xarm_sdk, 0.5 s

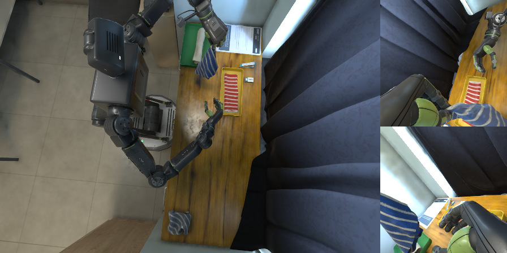R 450 -26 960, -36 89 -28, 93 37 -1, 33, tips 15 23 124, 21 71 125, 4 71 125, -13 72 122, -27 74 109. L 430 164 1171, 10 11 -99, -74 67 0, 0, tips 15 -39 125, 20 -50 125, 4 -47 125, -12 -47 122, -28 -49 109. Base. Camera 367 -360 1922, -2 20 -98, 100 8 0
right.set_servo_cartesian([449.6, -26.0, 960.0, -178.5, -73.7, 110.2])
right.set_gripper_position(294)
right.move_thumb(14.7, 22.5, 124.4)
right.move_index(20.9, 70.7, 125.4)
right.move_middle(3.9, 70.8, 125.4)
right.move_ring(-12.7, 71.6, 121.6)
right.move_little(-27.3, 73.6, 109.3)
left.set_servo_cartesian([430.0, 163.8, 1171.4, -179.8, 8.5, -131.9])
left.set_gripper_position(0)
left.move_thumb(14.6, -38.8, 125.4)
left.move_index(20.5, -50.0, 125.5)
left.move_middle(4.1, -47.2, 125.3)
left.move_ring(-12.0, -47.4, 122.0)
left.move_little(-27.9, -49.3, 108.9)
base.move(0.0, 0.0, 0.0)

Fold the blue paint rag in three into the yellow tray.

right.set_servo_cartesian([462.6, -14.9, 969.1, -178.6, -75.5, 115.8])
right.set_gripper_position(292)
right.move_thumb(14.6, 22.6, 124.4)
right.move_index(20.9, 70.5, 125.5)
right.move_middle(3.9, 71.1, 125.4)
right.move_ring(-12.7, 71.7, 121.6)
right.move_little(-27.2, 73.4, 109.3)
left.set_servo_cartesian([430.2, 164.3, 1171.2, -179.9, 8.4, -149.8])
left.move_thumb(17.5, -64.3, 114.8)
left.move_index(19.4, -35.7, 119.7)
left.move_middle(4.6, -41.5, 122.3)
left.move_little(-27.8, -49.2, 108.9)
base.move(0.1, 0.0, 0.0)
